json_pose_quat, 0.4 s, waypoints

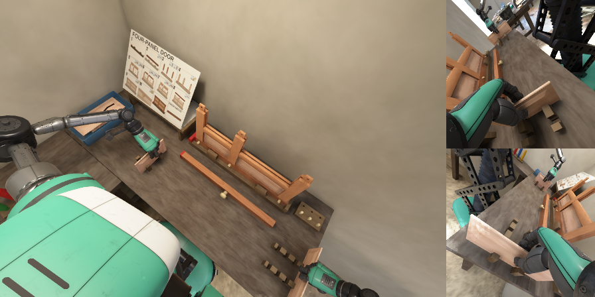R 335 -498 94, -1 0 -100, 1 100 0, 8, tips 15 37 125, 21 60 125, 2 60 124, -10 40 66, -21 39 60. L 346 338 95, -1 0 -100, 1 100 0, 9, tips 15 -35 125, 21 -59 125, 4 -59 124, -10 -40 61, -21 -40 55. Base. Camera 139 -117 964, 45 21 -87, 59 -80 12
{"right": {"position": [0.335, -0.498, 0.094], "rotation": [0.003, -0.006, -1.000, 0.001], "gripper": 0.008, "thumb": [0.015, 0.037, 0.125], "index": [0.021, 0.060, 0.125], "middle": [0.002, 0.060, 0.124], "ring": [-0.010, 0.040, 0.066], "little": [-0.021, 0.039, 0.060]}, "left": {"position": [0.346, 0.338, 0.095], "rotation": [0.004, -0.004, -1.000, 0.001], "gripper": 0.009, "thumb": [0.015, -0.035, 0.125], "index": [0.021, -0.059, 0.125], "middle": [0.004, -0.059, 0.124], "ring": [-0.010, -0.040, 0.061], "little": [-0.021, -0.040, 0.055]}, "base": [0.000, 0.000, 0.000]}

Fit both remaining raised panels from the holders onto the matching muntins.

{"right": {"position": [0.336, -0.498, 0.118], "rotation": [0.002, -0.008, -1.000, 0.000], "gripper": 0.000, "thumb": [0.020, 0.064, 0.113], "index": [0.020, 0.050, 0.121], "middle": [0.004, 0.048, 0.118], "little": [-0.021, 0.039, 0.059]}, "left": {"position": [0.347, 0.338, 0.118], "rotation": [0.002, -0.004, -1.000, 0.002], "gripper": 0.000, "thumb": [0.017, -0.050, 0.120], "index": [0.021, -0.052, 0.122], "middle": [0.005, -0.052, 0.121], "little": [-0.020, -0.041, 0.055]}}
